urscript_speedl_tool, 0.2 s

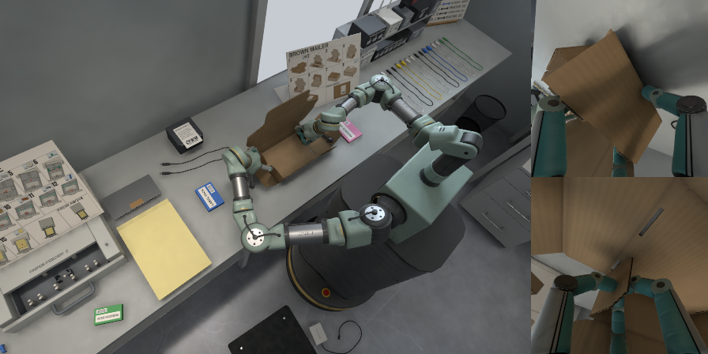R 308 1148 851, -26 91 32, -78 0 -63, 0, tips 0 -13 131, 2 3 132, -8 2 132. L 108 1103 657, 43 81 41, -65 59 -48, 71, tips 0 44 145, 37 -22 145, -38 -21 145. Base. Camera 1190, 11 87 48, 99 -12 0

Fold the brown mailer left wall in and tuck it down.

speedl(in_tool([0.000, 0.000, 0.000, 0.00, 0.00, 0.00]), a=5) # right
rq_move(232) # right
set_thumb([0.000, 0.000, 0.000]) # right
set_index([0.000, 0.000, 0.000]) # right
set_middle([0.000, 0.000, 0.000]) # right
speedl(in_tool([-0.002, -0.083, 0.035, -0.87, 0.02, 0.00]), a=5) # left
rq_move(156) # left
set_thumb([0.000, -0.009, -0.002]) # left
set_index([0.000, 0.000, 0.000]) # left
set_middle([0.000, 0.000, 0.000]) # left
set_base([0.000, 0.000, 0.00])
